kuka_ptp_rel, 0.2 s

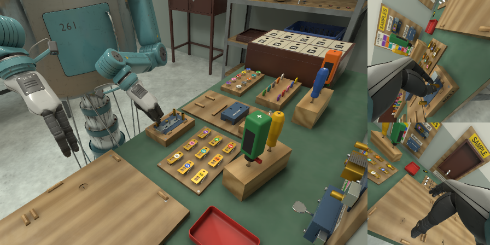R joints 29 36 -27 135 25 -104 44, 424 -209 1005, 0 0 -100, 100 0 0, 96, tips 15 -12 123, 21 106 124, 4 106 125. L joints 17 5 -59 110 -33 -107 47, 364 69 865, 2 34 -94, -99 -11 -6, 0, tips 15 -35 125, 16 -56 126, 6 -44 67. Torso joints 364. Base. Camera 884 -252 1317, -60 51 -61, 67 75 -3

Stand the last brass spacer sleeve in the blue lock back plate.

L: PTP_REL {A1 -0.24, A2 0.10, A3 -0.03, A4 -0.62, A5 -0.03, A6 0.70, A7 0.47}
L: GRIP(0.5)
L: SET_thumb({thumb_x -0.3, thumb_y 1.4, thumb_z 0.3})
L: SET_index({index_x -0.6, index_y -1.2, index_z 0.5})
L: SET_middle({middle_x 0.0, middle_y 0.5, middle_z 1.5})
